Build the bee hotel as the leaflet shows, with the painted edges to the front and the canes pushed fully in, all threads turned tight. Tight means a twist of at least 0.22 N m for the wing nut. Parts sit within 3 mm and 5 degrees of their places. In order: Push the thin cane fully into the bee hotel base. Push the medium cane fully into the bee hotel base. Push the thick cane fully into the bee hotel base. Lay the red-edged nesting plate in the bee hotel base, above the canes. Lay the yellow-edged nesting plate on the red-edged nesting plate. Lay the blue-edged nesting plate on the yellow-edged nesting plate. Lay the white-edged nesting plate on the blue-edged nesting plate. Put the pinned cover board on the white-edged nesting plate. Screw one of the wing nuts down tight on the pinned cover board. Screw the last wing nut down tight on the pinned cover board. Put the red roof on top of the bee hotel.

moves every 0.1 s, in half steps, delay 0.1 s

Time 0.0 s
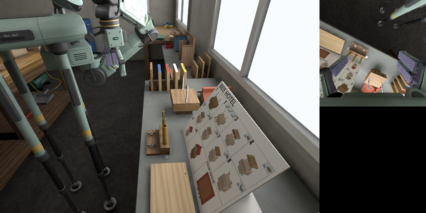C534 R461561402500600500450500586120e484541478

hold
B499499500
B495496500
B489491500
B483486500
B478482500
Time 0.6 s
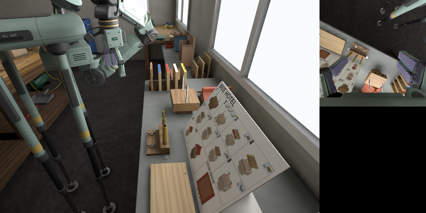C534 R460561399500600500450500586120e483541476

B473478501
B468474501
B463470501
B459467500
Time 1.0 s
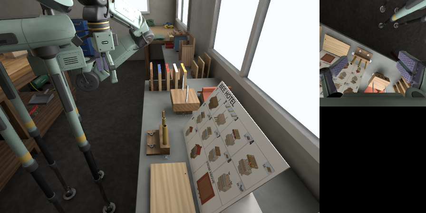C534 R455561387500600500450500586120e478541463

B456464500
B453461501
B451460501
B448458501
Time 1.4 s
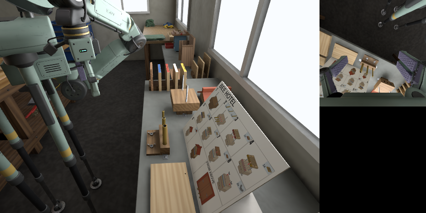C534 R447561364500600500450500586120e470541441

B445456501
B446456501
B444454500
B445455500
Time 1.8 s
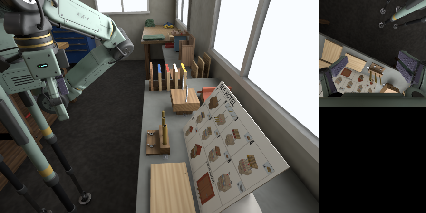C534 R436561337500600500449500586120e460541414

B445455501
B447457501
B448457501
B450459501
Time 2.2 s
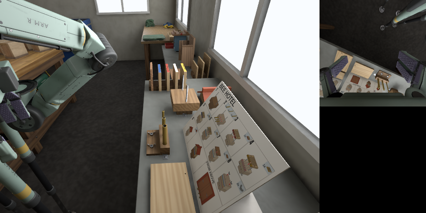C534 R426561310500600500449500586120e449541387

B454462501
B457465500
B461468500
B464470500
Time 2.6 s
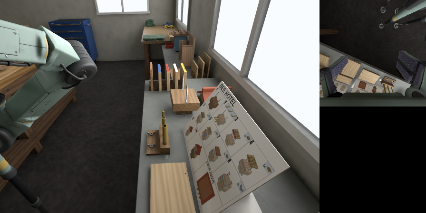C534 R417561285500600500449500586120e440541362

B468474501
B473478501
B478483500
B484487500
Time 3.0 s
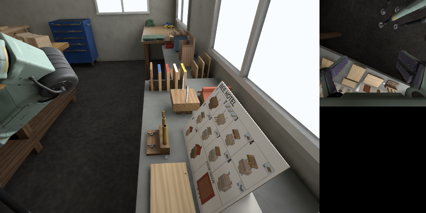C534 R411561269500600500449500586120e434541346

B489491500
hold
hold
hold
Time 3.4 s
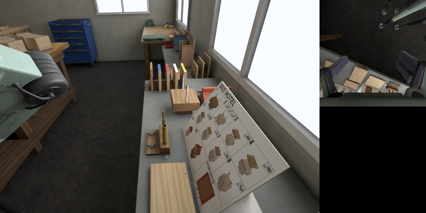C534 R409561262500600500449500586120e432541340

hold
hold
hold
hold
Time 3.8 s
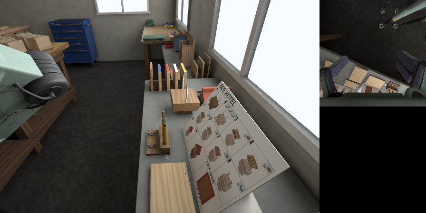C534 R409561263500600500449500586120e432541340

R508498505492500510460
R515494509483500522460
R529490520470502538460
R539488525459504552460e538606568
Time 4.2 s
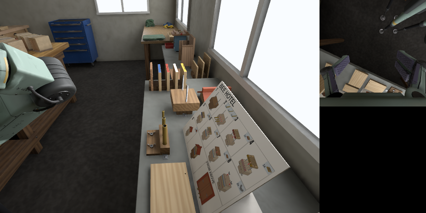C534 R411560264489599492449502586111e434545343

R548484531449504565460e527620587
R553478535442502572460e521640582
R556474536439502576460e517660558
R556476536441504575460
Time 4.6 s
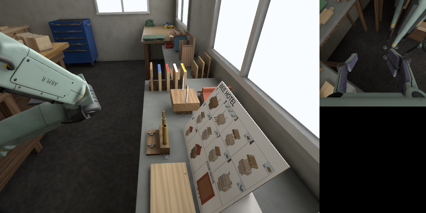C534 R421556271447573457448512584075e440570359

R558476539439506576465
R558472546441508575500
R551470565445516570500
R543466591447528562500
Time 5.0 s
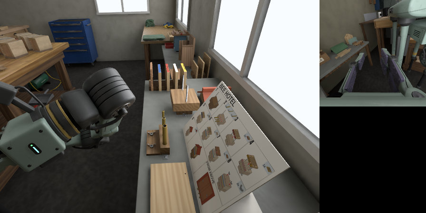C534 R433550281420512441443519580039e441605363

R530462630453546549500
R515458666458564531500
R496454696464580511500
R484454718467590493500
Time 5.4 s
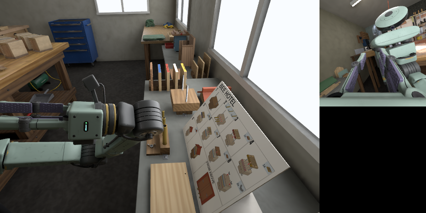C534 R438542310408470475466532588036e438624356

R482456727468594480500e523468457
R487462723467592474500e528476416
R508486703464584466500e531470381
R533516676460572459500e530448368
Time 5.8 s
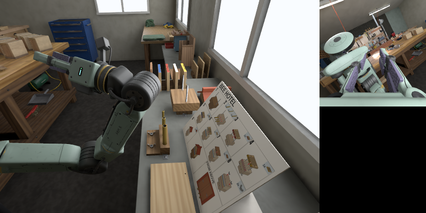C534 R435534357410485540527553580036e442620347

R561546641453556452500e527412370
R585572616446544444500e517386378
R607594579442530442500
R619606553440520443500
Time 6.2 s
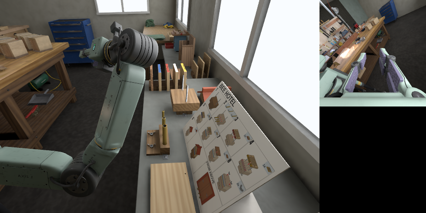C534 R449545386432533566570556544036e448604322

R623612538438512442500e484334437
R622610525437508445500e471326454
R634618517435508442500e468332501
R630612515438508447500e476388555
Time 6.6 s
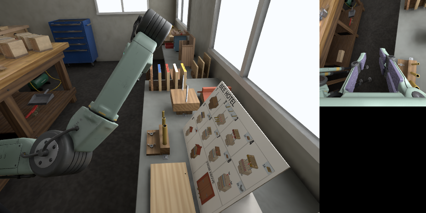C534 R474569394459579545591537518036e446576314

R609592516447506453500e488440578
R592574515455504460500
R574556512464502466500
R559542510470502472500
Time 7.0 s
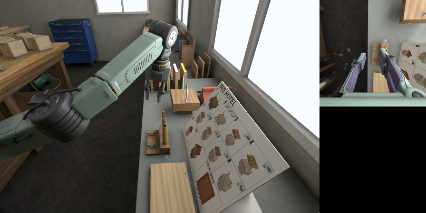C534 R496589398486598514599513506036e443561329

R540526508479502478500
R525514506486502485500
R513504501
hold
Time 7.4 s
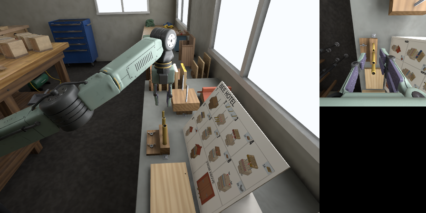C534 R504595400499600500600501504036e443561339

hold
hold
hold
hold
R499522503500500500488
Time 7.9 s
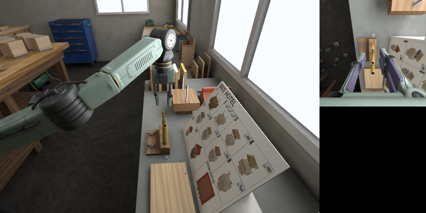C534 R504595400500600500600500504036e442561339

R499544503
R501558502
R500558500
R500550500
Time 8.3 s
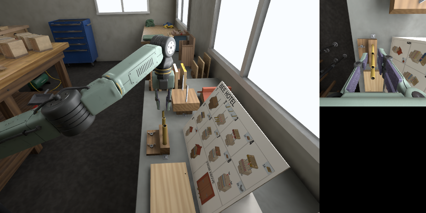C534 R504602400500600500600500504023e444564337

R500534500
R500518500
hold
hold
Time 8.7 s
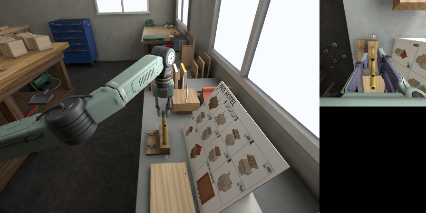C534 R504610400500600500600500504024e445568334

R498500501500498500476
hold
hold
hold
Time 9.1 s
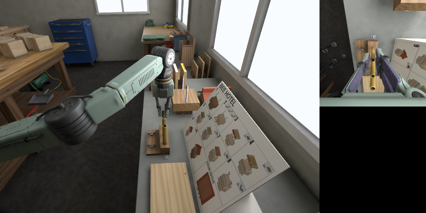C534 R503610400500600500600500504012e445568334

hold
hold
hold
hold
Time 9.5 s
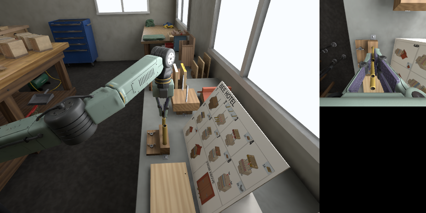C534 R503610400500600500600500504006e445568334

hold
hold
R500476500
R500452500
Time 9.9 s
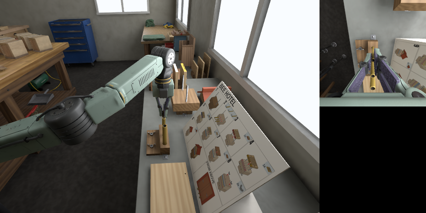C534 R503610400499600500600501504005e445568334

R498434504500500496500
R491436508499500491500
R476454525499500477500
R458482538500500462500
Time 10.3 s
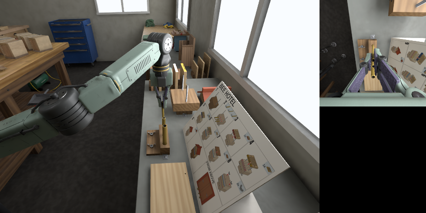C534 R502597402504600500600496504005e443562336

R445504551501500452500
R438514558504500446500e498494459
R437522561502500444500e508518486
R438528563504500443500e510522508
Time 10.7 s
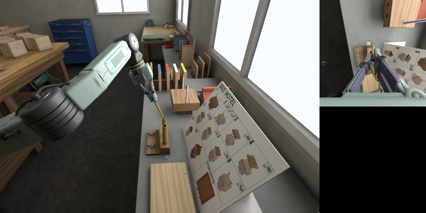C534 R490598412540592501592460504005e442557326

R442534565501500442500e503508531
R446540565501500442500
R453546565501500442500
R460550563501500442500
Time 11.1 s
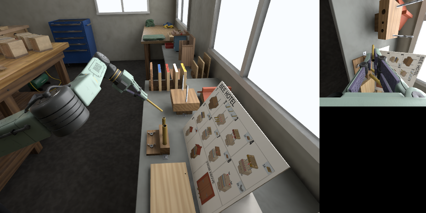C534 R478606426574567503567426502005e442559332

R466554562501500442500
R470556561501500442500
R477556562501498445500e476542619
R485556559502498447500e470550614
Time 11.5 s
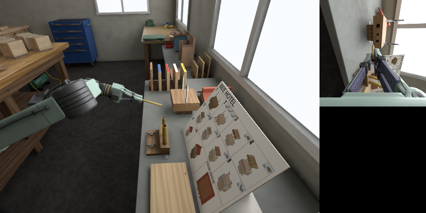C534 R471617439595530503530405501005e440564354

R506544546501500457500e469544590
R520534535501500468500e472532568
R532518520500500481500e484514534
R529508508
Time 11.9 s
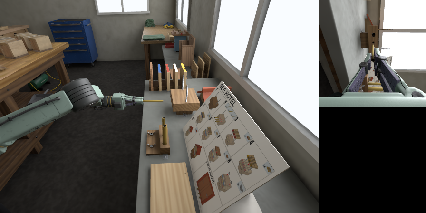C534 R473626448600501504501400500005e433572374

R520502502
R509500499
hold
hold
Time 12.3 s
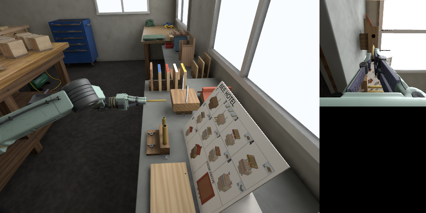C534 R476626449600500504500400500005e433573375

R511498498
R524498497501498502500
R531498497
R532500499
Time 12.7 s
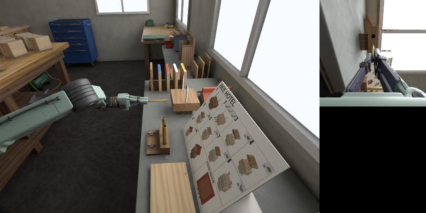C534 R479626448600501505501400500005e433573374

R529500501
R524500501
R514500500
hold
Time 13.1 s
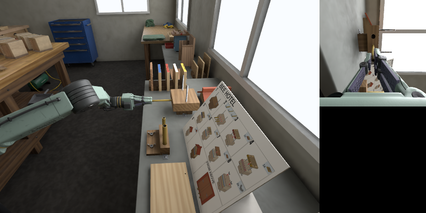C534 R485626448600501505501400500005e434573373

hold
hold
R522500501
R546500502
R567500501
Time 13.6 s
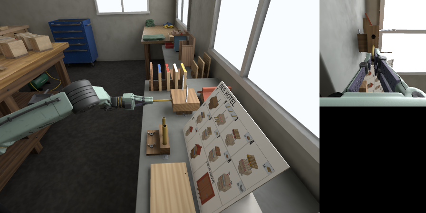C534 R487626449600501505501400500005e434573372

R572500502
R577500501
R572500502
R557500500
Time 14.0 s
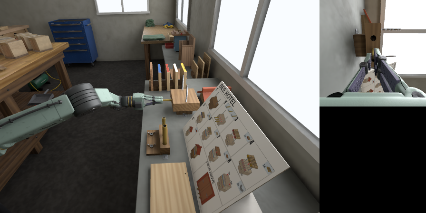C534 R501626449600501504501400500005e436576371

R540500500
R529500501
R522500501
hold
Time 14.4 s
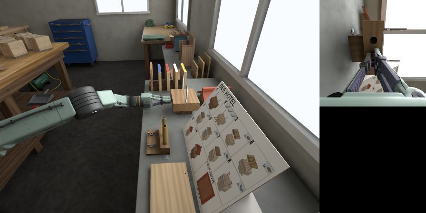C534 R511626450600501505501400500005e436578371

hold
R500502500
hold
hold
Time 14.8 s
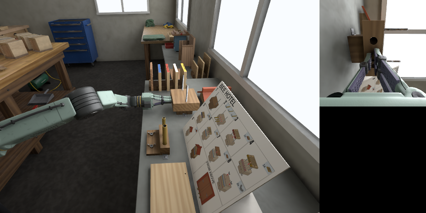C534 R512626450600501505501400500005e436579371

hold
R500500500
hold
hold
hold
R500500500500500500515
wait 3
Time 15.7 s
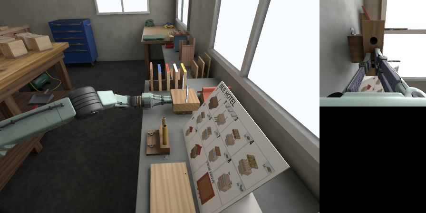C534 R512626450600501505501400500012e437579371

hold
R488500500
R468500499500500500515
R456494490499500506500
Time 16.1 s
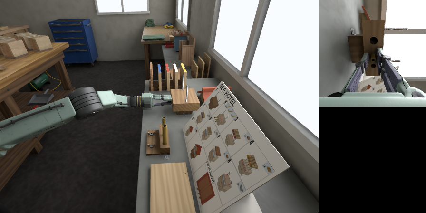C534 R511626450600501505501400500021e436578371

R450488477500500514500
R466478453500502531500
R487472430499502550500
R503464411498502565500e525436364
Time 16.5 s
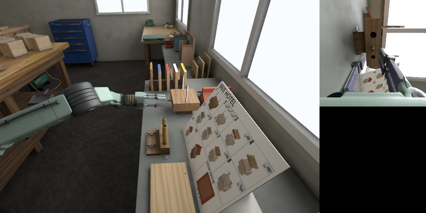C534 R502624445599512505512401500036e438570364

R505460402498502572500e530478346
R507456399498500575500e525506352
R509454398498500575500e510502380
R506452394499500577500e499494408
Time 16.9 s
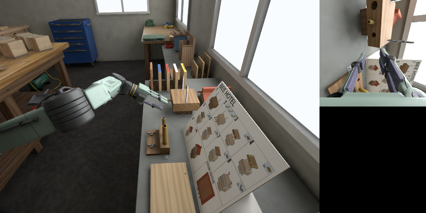C534 R502616425582558503558418503036e444563335

R503452396499502577500e497496438
R504454401499502574500e498500466
R503458408499500569500
R502462421498500560500
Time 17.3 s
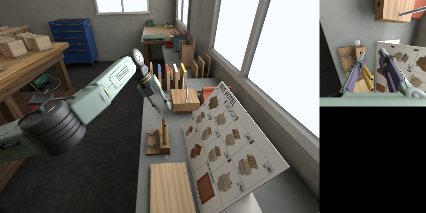C534 R504607404541591501591459503036e443562321

R498470437498500549500
R499478453499500536500e499494522
R500486469501500523500
R501490483499500513500
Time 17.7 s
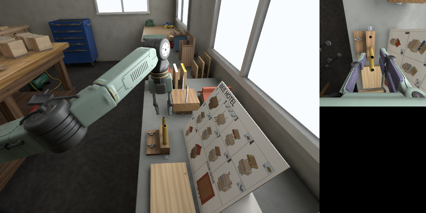C534 R504600390506600500600494504036e444562323

R500498493499500506500
hold
hold
R500502500500500500492
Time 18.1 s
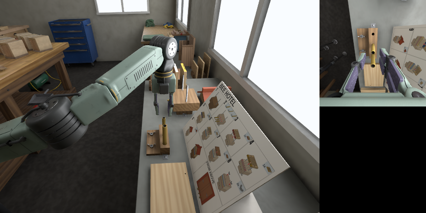C534 R504599388500600500600500504036e444562325

R503516501
R502530499
R502542499
R502542499
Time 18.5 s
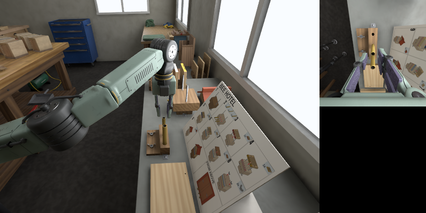C534 R504602388500600500600500504028e444563324

R502536499
R500526500
hold
R500504500
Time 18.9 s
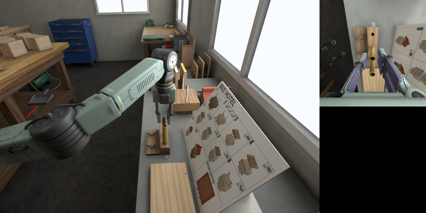C534 R504610388500600500600500504028e445567322

hold
R500500500500500500472
hold
hold
hold
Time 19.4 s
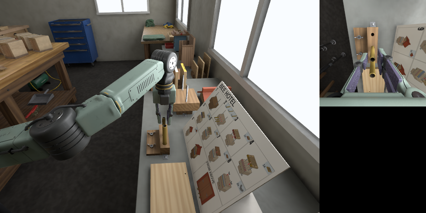C534 R504610388500600500600500504023e445567322

hold
hold
hold
hold
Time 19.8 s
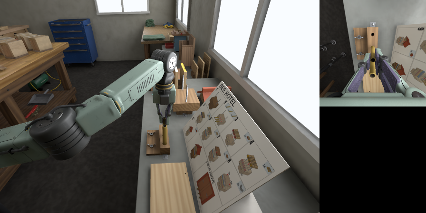C534 R504610388500600500600500504011e445567322

hold
hold
R500478500
R500452500
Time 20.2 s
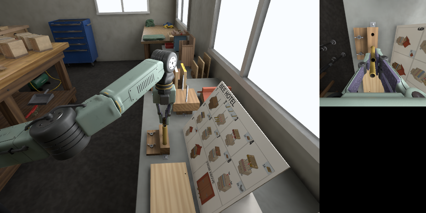C534 R504610388500600500600500504011e445567322

R495434503500500496500
R489434509499500491500
R476454525499500477500
R460480542501500464500
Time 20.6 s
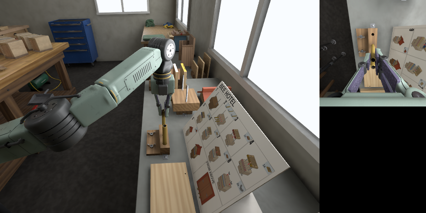C534 R503598389503600500600497504011e443561324

R445504556501500452500e487484449
R438514563502500447500e495500465
R437524568502500444500e505518485
R439528569503500441500e506512510
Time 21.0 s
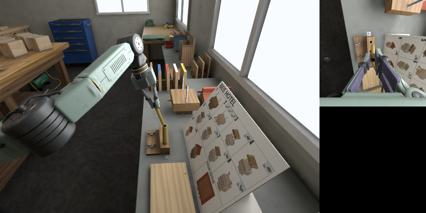C534 R493597399535594501594465504011e441557315

R443536571503498441500e511516533
R447540569501498442500e514522555
R453546568501500442500e513520577
R458550569501502442500e507514597
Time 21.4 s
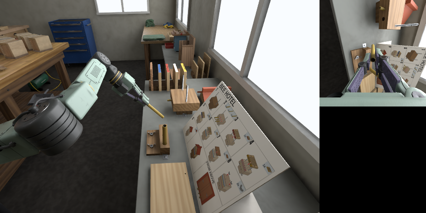C534 R481604413571571503571429503011e443561321

R464552570501500442500e497508615
R470556569501500442500e489516628
R480556565502500444500e479524632
R486556563502500447500e469532635
